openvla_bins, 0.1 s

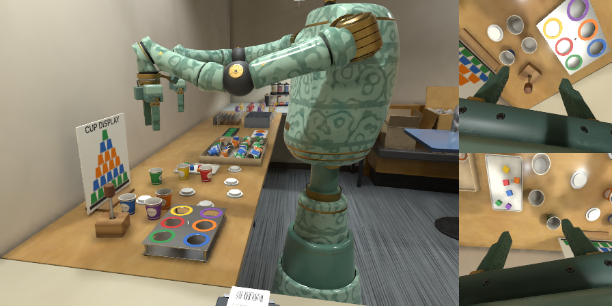R -205 -192 1390, 0 96 28, 10 28 -96, 78. L -238 -89 1007, 0 96 28, 47 25 -84, 78. Base. Camera 518, -1 -96 -28

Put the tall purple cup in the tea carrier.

128 135 130 128 128 128 181 128 135 130 128 128 128 181 128 128 128
